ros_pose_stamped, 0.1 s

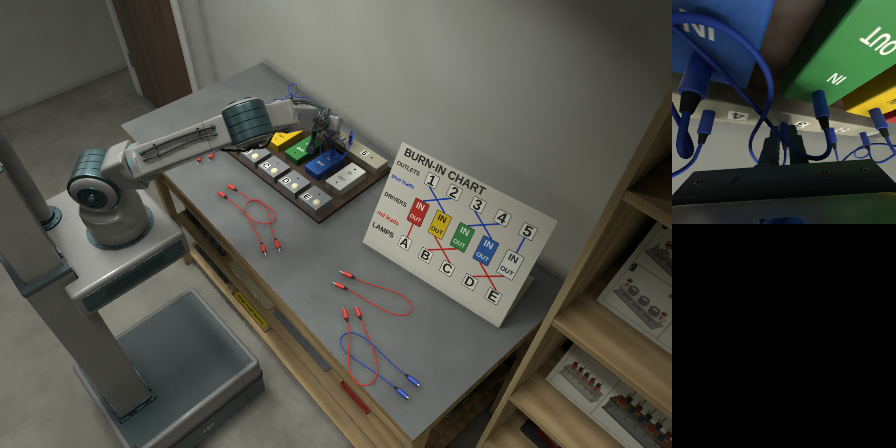R 759 -13 70, 60 37 -71, -53 85 -1, 11. Base. Camera -138 -1042 1164, 44 49 -75, 74 -67 -1
pose: {position: {x: 0.7589, y: -0.0130, z: 0.0696}, orientation: {x: -0.256, y: 0.889, z: 0.101, w: 0.365}}
gripper: {position: 0.0109}
base: {forward: 0.0000, left: 0.0000, turn_left: 0.000}

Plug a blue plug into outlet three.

pose: {position: {x: 0.7591, y: -0.0130, z: 0.0576}, orientation: {x: -0.256, y: 0.892, z: 0.101, w: 0.359}}
gripper: {position: 0.0000}
